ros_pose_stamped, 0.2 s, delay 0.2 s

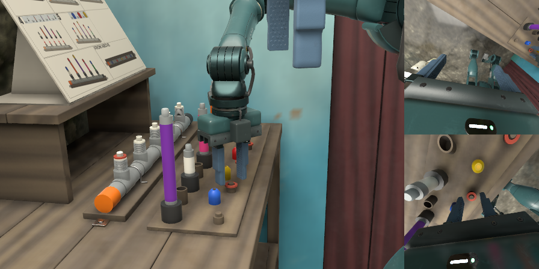R 395 -156 42, 0 0 -100, -87 -48 0, 38. L 368 224 321, 0 0 -100, 0 -100 0, 110. Base. Camera 453 629 365, -1 -96 -29, -100 2 -4
right_pose: {position: {x: 0.3947, y: -0.1560, z: 0.0418}, orientation: {x: 0.861, y: -0.508, z: -0.001, w: 0.002}}
right_gripper: {position: 0.0375}
left_pose: {position: {x: 0.3676, y: 0.2245, z: 0.3211}, orientation: {x: 1.000, y: 0.000, z: 0.001, w: 0.000}}
left_gripper: {position: 0.1100}
base: {forward: 0.0000, left: 0.0000, turn_left: 0.000}

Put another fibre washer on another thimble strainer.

right_pose: {position: {x: 0.3944, y: -0.1561, z: 0.0303}, orientation: {x: 0.859, y: -0.512, z: -0.001, w: 0.002}}
right_gripper: {position: 0.0381}
base: {forward: -0.0002, left: -0.0002, turn_left: 0.000}
